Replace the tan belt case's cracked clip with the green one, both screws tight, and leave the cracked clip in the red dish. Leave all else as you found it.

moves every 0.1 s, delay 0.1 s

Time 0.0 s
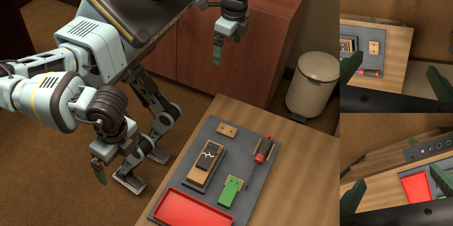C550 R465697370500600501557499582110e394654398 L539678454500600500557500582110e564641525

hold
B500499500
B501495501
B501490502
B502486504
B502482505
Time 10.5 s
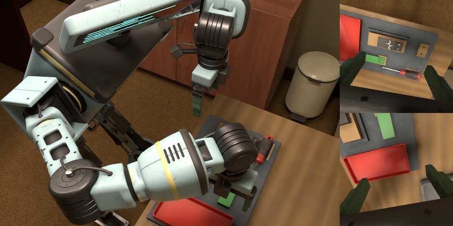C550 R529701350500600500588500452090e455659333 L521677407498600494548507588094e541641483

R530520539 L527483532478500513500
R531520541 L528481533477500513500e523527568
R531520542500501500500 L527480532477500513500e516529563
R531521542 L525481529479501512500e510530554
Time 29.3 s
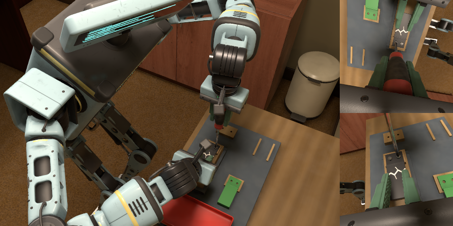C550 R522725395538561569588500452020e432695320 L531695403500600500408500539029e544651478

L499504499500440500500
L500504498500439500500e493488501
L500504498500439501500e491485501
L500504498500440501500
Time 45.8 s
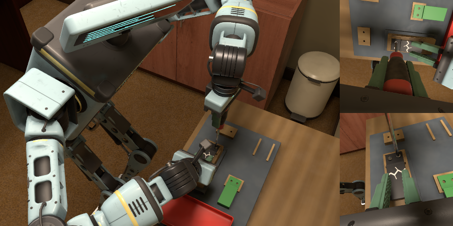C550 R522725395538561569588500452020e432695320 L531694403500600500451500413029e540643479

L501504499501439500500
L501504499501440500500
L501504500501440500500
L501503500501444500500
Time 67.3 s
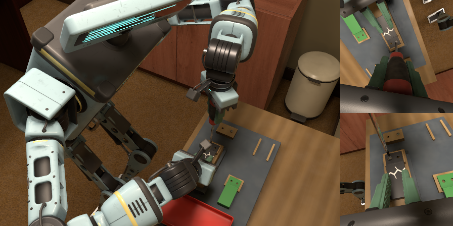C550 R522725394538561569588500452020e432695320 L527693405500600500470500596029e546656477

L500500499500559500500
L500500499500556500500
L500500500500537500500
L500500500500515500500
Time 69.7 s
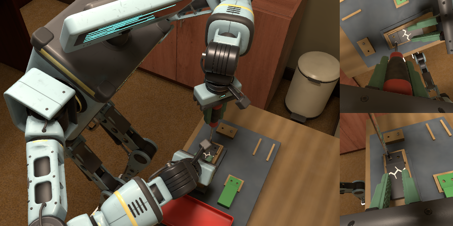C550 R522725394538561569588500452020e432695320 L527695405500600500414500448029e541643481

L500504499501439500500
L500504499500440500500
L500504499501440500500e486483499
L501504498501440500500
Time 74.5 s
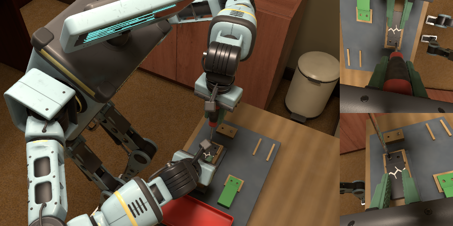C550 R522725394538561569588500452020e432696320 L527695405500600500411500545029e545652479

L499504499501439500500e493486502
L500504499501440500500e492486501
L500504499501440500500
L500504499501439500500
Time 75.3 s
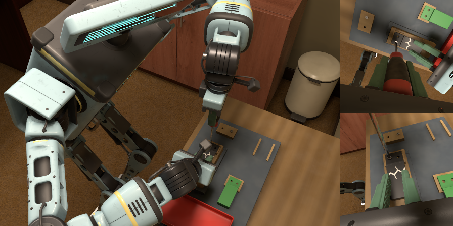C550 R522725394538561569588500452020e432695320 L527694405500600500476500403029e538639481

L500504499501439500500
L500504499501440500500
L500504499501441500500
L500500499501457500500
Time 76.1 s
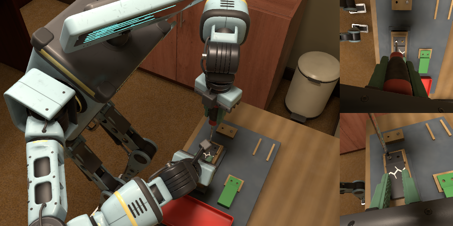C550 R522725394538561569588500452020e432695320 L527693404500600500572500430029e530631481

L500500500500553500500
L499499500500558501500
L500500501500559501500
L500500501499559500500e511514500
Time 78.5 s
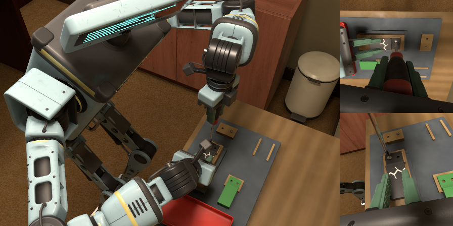C550 R522725394538561569588500452020e432695320 L527693405500600500565500576029e547662475

L500511499500497500500e501497504
L500507500500483500500e501498504
L500503500500467500500e500496504
L500503500500454501500
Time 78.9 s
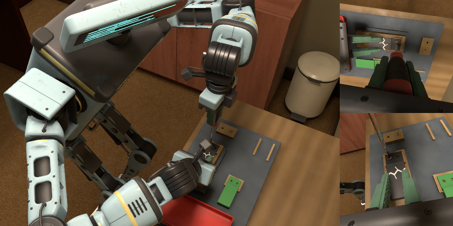C550 R522725394538561569588500452020e432695320 L527695405500600500557500582029e547660476

L500504500500445501500
L500503500500440500500
L500503500501439500500e497489504
L500504500500440500500
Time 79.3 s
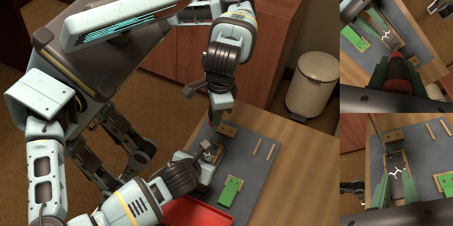C550 R522725395538561569588500452020e432695320 L527695405500600500472500596029e547657477

L500504500500440500500
L499504499500439500500e496488503
L499504499501439500500e494486502
L499504499500440500500e494486503
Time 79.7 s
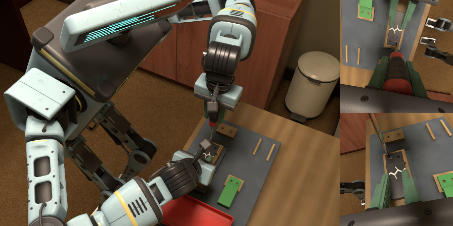C550 R522725395538561569588500452020e432695320 L527694405500600500408500538029e545652479

L500504499500440500500
L500504499500440500500
L500504499501439500500
L500504498501440500500
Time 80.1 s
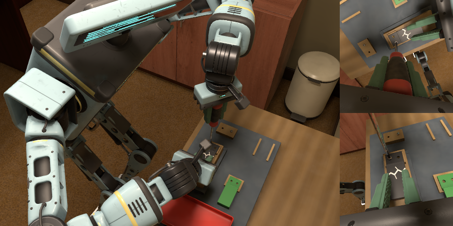C550 R522725395538561569588500452020e432695320 L527694405500600500412500452029e542646480

L500504498501440500500e489484501
L500504499500440499500
L500504499500440499500
L500504499501439500500
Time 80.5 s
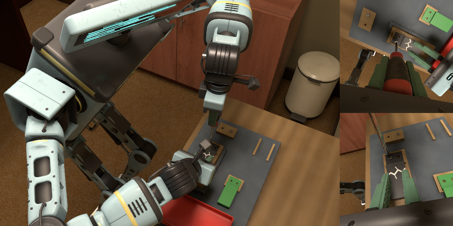C550 R522725395538561569588500452020e432695321 L527694405500600500472500404029e538639481

L501504498501439500500
L500504499501440500500
L500503499500444500500
L500499499500464500500
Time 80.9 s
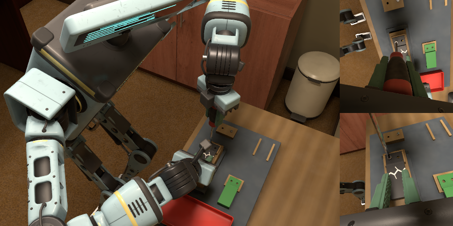C550 R522725394538561569588500452020e432695321 L527694404500600500566500425029e532633481

L500494499500489500500
L500493499500514500500e508508500
L500497500500533500500
L500500501500547500500
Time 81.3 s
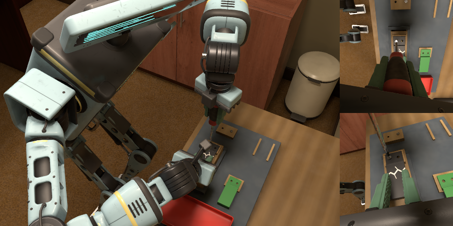C550 R522725394538561569588500452020e432695320 L527692404500600500569500427029e531632481

L500499501500555500500
L500499501500558500500
L500500500500559501500
L500501500500559501500e510514499
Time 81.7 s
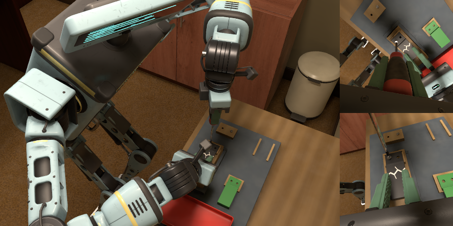C550 R522725394538561569588500452020e432695320 L527692405500600500493500400029e537639481

L500500501499559500500
L500499501499559500500
L500500501500559500500
L501500500500560500500e506513497
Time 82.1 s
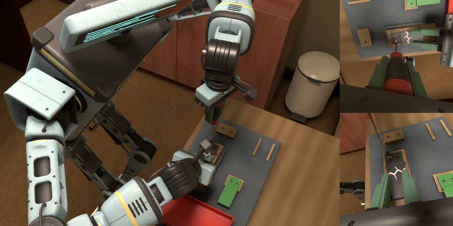C550 R522725394538561569588500452020e432695320 L527692405500600500418500443029e542645480

L501500500500560500500
L501500500500560500500
L501500500500559501500
L500500500500559501500e504511497
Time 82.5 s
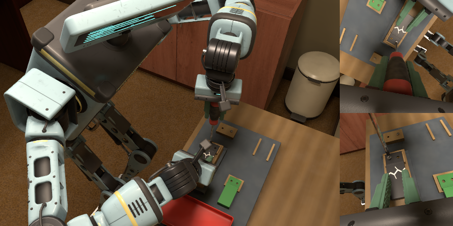C550 R522725394538561569588500452020e432695320 L527692405500600500404500528029e545651479

L500500500500560500500
L500500499499560500500
L501500499500559500500
L501500500500559500500e502508497
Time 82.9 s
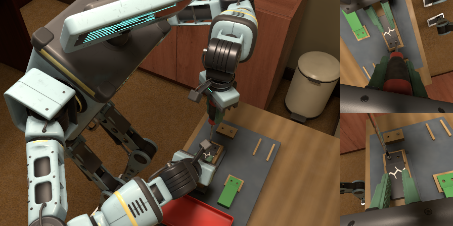C550 R522725394538561569588500452020e432695320 L527692405500600500463500593029e546656477

L500500499500559500500
L500500500500559500500
L500500499500555500500
L500500499500535500500
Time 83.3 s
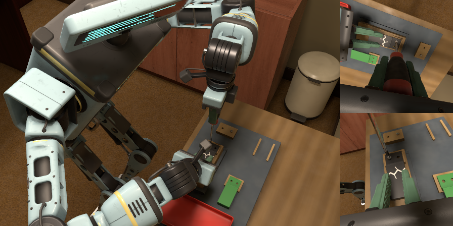C550 R522725394538561569588500452020e432695321 L527692405500600500548500588029e547661476

L500500500500513500500
L500500500
hold
L500501500
L500506500e500498501
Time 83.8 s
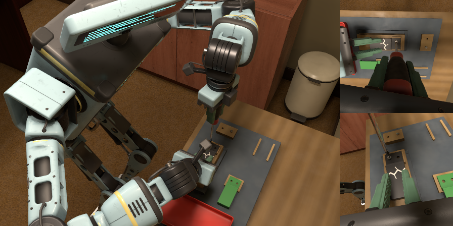C550 R522725394538561569588500452020e432695321 L527692405500600500565500576029e547662475

L500510500500498501500e501497504
L500507500500484501500
L500503500500467500500
L500503500501453500500
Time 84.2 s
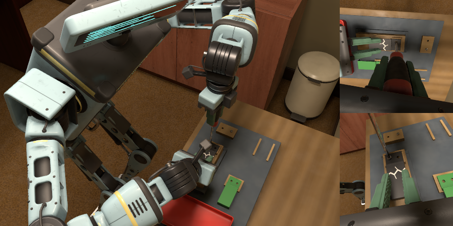C550 R522725394538561569588500452020e432695320 L527694405500600500557500582029e547661476

L501503500500445501500
L500503500500441501500e499491505
L500503500500440500500
L499503500501440500500
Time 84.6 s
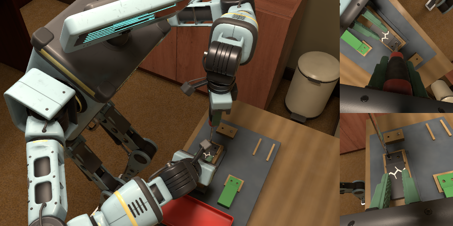C550 R522725395538561569588500452020e432695320 L527694405500600500483500599029e547657477

L500503500501439500500
L500503500500440500500e496487504
L499503500500440500500
L499503499501440500500
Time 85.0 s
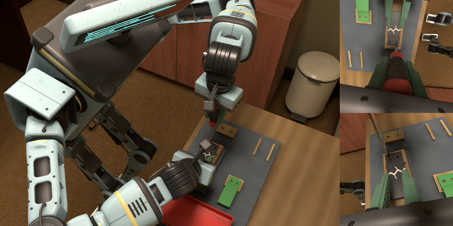C550 R522725394538561569588500452020e432695320 L527694405500600500413500549029e545652479

L499503499501439500500
L499503499500440500500e493486503
L499504499500440500500
L500504499501439500500
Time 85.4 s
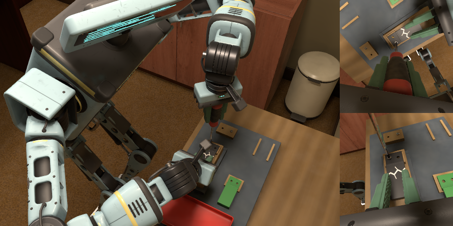C550 R522725394538561569588500452020e432695320 L527694405500600500404500472029e543646480

L500504498501439500500
L500504499501440500500e490485501
L500504499500440500500e488483501
L500504499500440500500
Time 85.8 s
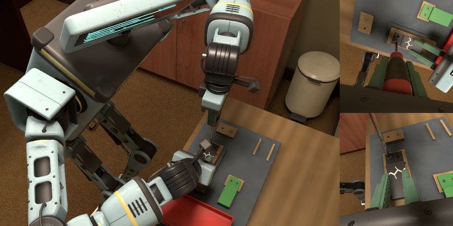C550 R522725394538561569588500452020e432695320 L527694405500600500472500404029e539640481

L500504498501440500500
L500504498501440500500
L500503499500444500500
L500498499500465500500
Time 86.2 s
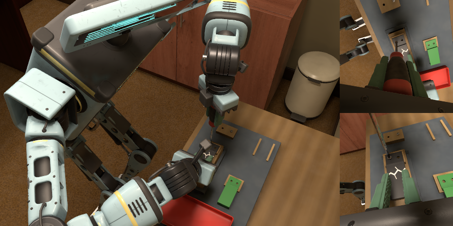C550 R522725394538561569588500452020e432695320 L527694404500600500558500418029e533633481

L500494499500490500500e500500500
L500493499500514500500e509509501
L500497501500532501500e513512501
L500500501500546501500
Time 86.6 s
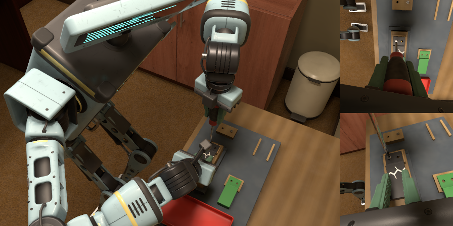C550 R522725394538561569588500452020e432696320 L527692404500600500573500432029e532633481

L500500500499555500500
L500500500499558500500
L500500501500559500500
L500500501500560500500
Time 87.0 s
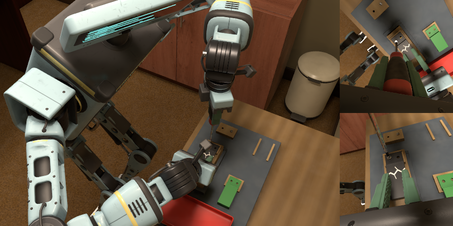C550 R522725394538561569588500452020e432695321 L527692404500600500516500401029e538639481

L500500501500560500500e508513499
L501500501499559500500
L501499500499559501500
L501500500500559500500
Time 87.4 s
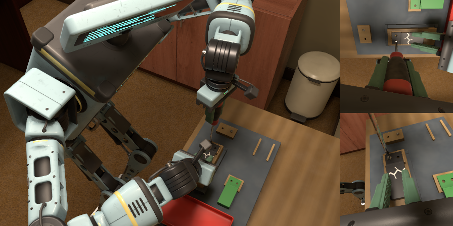C550 R522725394538561569588500452020e432695321 L527692405500600500425500434029e542646480

L500500500500559500500e504511497
L500500500500560500500
L501500500500560500500
L501500500500559500500
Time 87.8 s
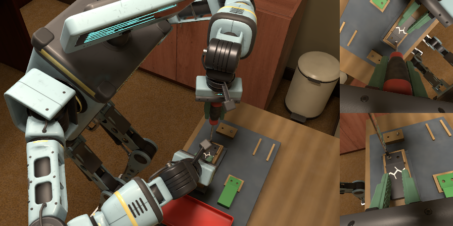C550 R522725394538561569588500452020e432696320 L527692405500600500402500518029e545652479

L501500500500559501500
L500500499500559501500e503510498
L501500499499560500500
L501499499499560500500
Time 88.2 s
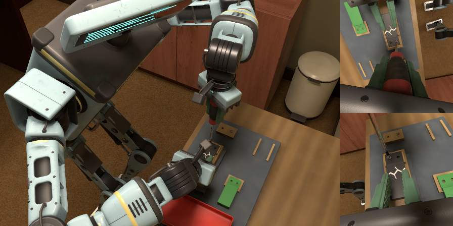C550 R522725394538561569588500452020e432695320 L527692405499600500452499588029e546657477

L500500500500559500500
L500500499500559500500e501508497
L500500499500556500500
L500500500500535500500
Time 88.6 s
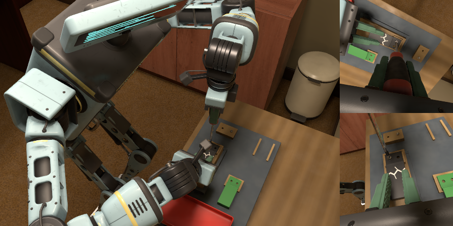C550 R522725394538561569588500452020e432695320 L527692405500600500538500592029e547661475

L500500500500512500500
L500500500500502500500
hold
hold
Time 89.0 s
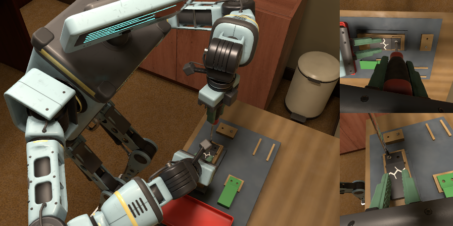C550 R522725394538561569588500452020e432695320 L527692405500600500565500576029e547662475

L500506500e501499502
L499511500500499500500e501497503
L500508500500491500500
L500503500500480500500
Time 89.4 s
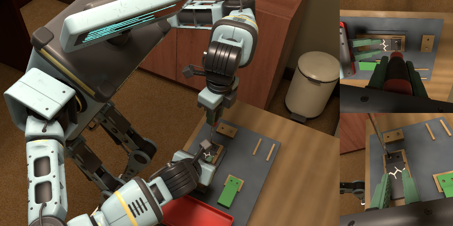C550 R522725394538561569588500452020e432695321 L527694405500600500563500577029e548662476

L501503500501463500500
L501504500501448501500
L500504500500441500500
L500504500500440500500
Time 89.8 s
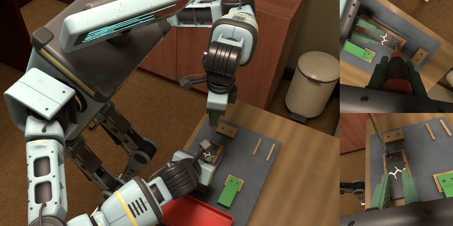C550 R522725394538561569588500452020e432695321 L527694405500600500507500600029e547660476

L500504500500440500500e498489505
L500504500500440500500e497488505
L500504500500440500500e497489504
L500504500500440500500e497490504
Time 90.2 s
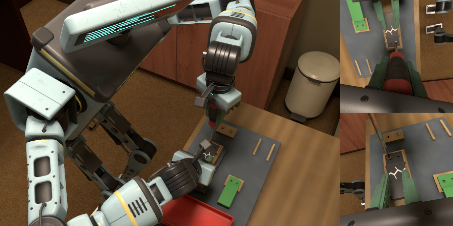C550 R522725395538561569588500452020e432695321 L527694405500600500427500568029e546655478

L500504499500440500500e496489503
L500504499501440500500e495489502
L499504499501439500500e494488502
L499504499500440500500e494487503
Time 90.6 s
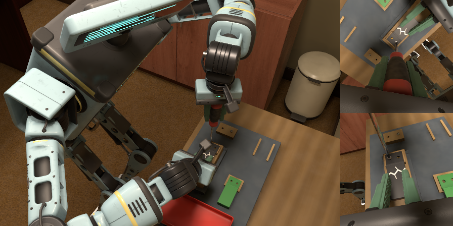C550 R522725394538561569588500452020e432695320 L527694405500600500401500485029e544650479

L499504499500440500500e493486502
L500504499501439500500
L500504498501440500500
L500504499501440500500
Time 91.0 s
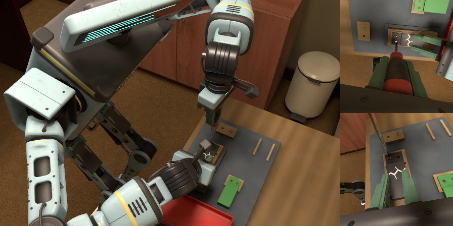C550 R522725394538561569588500452020e432695321 L527694405500600500450500413029e541643480

L500504499500441500500
L500503499500446500500
L500498499501469500500
L500493499500493500500
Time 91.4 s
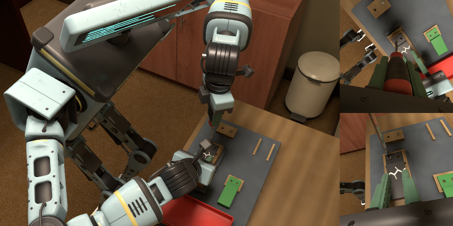C550 R522725395538561569588500452020e432695321 L527694405500600500528500404029e537638481

L500493499
L500497500500501500500
L500499500
hold
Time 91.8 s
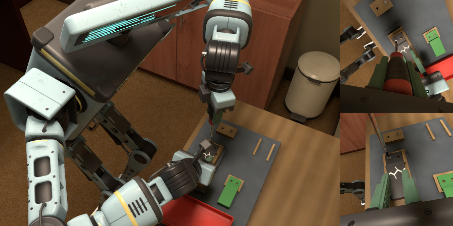C550 R522725394538561569588500452020e432695320 L526692404500600500528500404029e536637481

hold
R500500500 L501496501e503503501
R500498500 L503492502e505505503
R501495502497500502500 L512490509498500501500e514510512
R501494504493500503500 L522490517496500502500e523516523
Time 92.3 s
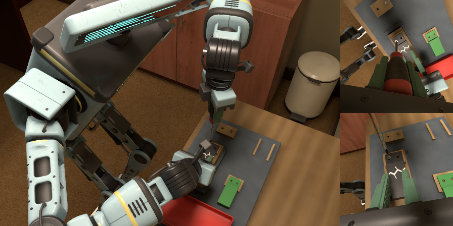C550 R522724394538562569588500452020e432695320 L527690405500600500528500404029e537638481

R503496508488500506500 L532493526495500503500e525516535
R504499510484500510500 L539497531494500504500
R504501512480500512500 L542498533493500504500
R504502512478500512500 L542499533494500504500
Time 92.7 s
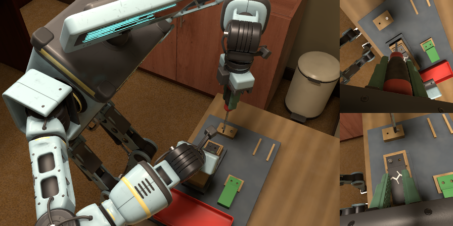C550 R523723397531575558588500452020e441688322 L540687415496600493528494404029e547644495

R504502511478500513500 L541498533494501503500
R504502511478500513500 L541497533493501503500
R504502511478500512500e543470532 L541497533493500503500
R503501511479500512500e539469535 L541498533494500504500
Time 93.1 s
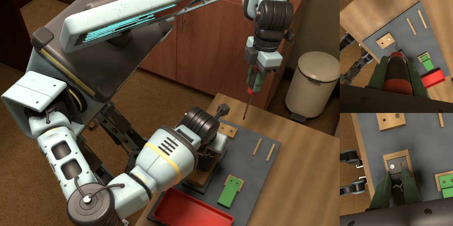C550 R524724401518593533588501452020e460676332 L556687428491598484527487405029e552651513

R502501509482500510500e532479532 L541498532494500504500
R502503506487500507500e523488525 L539498530494500503500
R501504503493500504500e513496514 L530498524495500502500
R500504501497500502500e506500506 L520498516497500501500
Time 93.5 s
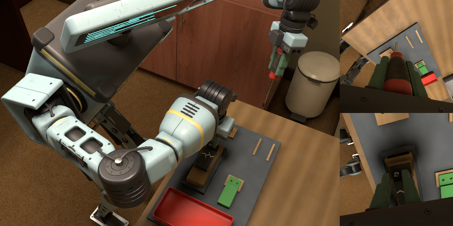C550 R526725405501600503588500452020e474667345 L576686444485595473528478407029e554657526

R500505500e502503501 L510499507
R500504500e500503499
R500503500e499500499 L500500500500500500500
R500502500
